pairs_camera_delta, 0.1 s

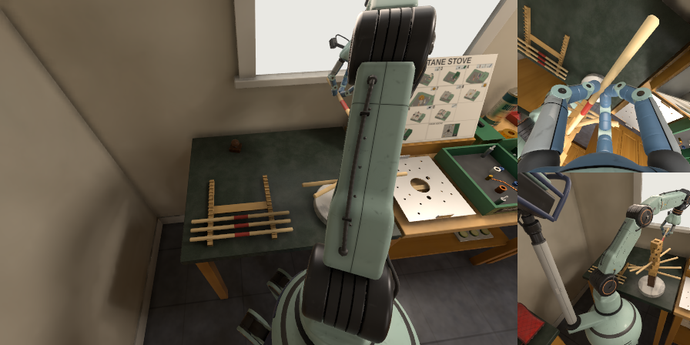R 255 -252 703, -22 74 64, 96 6 26, 5, tips 0 -14 145, 5 7 142, -6 7 143. Base. Head -52 51. Camera 682, 0 -63 -78

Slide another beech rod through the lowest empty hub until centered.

position x=+0 y=+2 z=-3 rotation rx=+0.0 ry=+0.0 rz=-0.1 grip=-5 thumb thumb_x=+0 thumb_y=+16 thumb_z=-9 index index_x=-12 index_y=-10 index_z=-10 middle middle_x=+12 middle_y=-10 middle_z=-10 | base forward=+0 left=+0 turn_left=+0.0
